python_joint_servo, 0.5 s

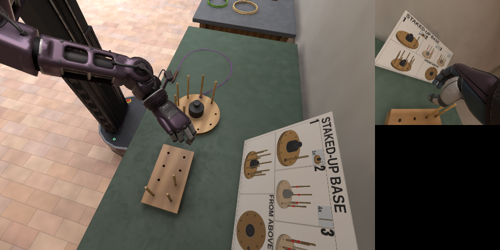R joints 81 79 -110 98 17 -50 100, 503 -486 203, 26 -18 -95, 74 -59 32, 20, tips 13 23 104, 20 56 105, 5 55 105, -9 34 56, -18 33 50. Torso joints 780. Base. Camera 529 -703 628, -5 51 -86, 99 11 1
arm.servo_j([1.410, 1.377, -1.911, 1.712, 0.292, -0.869, 1.751])
arm.gripper.move(0.020)
arm.move_thumb(0.013, 0.023, 0.104)
arm.move_index(0.020, 0.056, 0.105)
arm.move_middle(0.005, 0.055, 0.105)
arm.move_ring(-0.009, 0.034, 0.056)
arm.move_little(-0.018, 0.033, 0.050)
torso.move(0.780)
base.move(0.000, 0.000, 0.000)

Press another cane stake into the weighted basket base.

arm.servo_j([1.361, 1.447, -1.889, 1.511, 0.305, -0.720, 1.746])
arm.move_ring(-0.009, 0.034, 0.055)
arm.move_little(-0.018, 0.032, 0.050)
